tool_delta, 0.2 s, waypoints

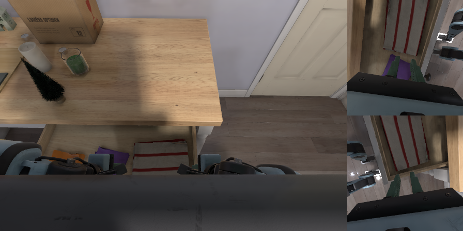R 71 551 126, -25 92 29, 0 -30 95, 26. L -170 554 129, 25 92 30, 0 31 -95, 29. Base. Head 0 58. Camera 1335, 0 85 52, 100 0 0

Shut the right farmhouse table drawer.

R467502491501500500515 L473520505518500505487
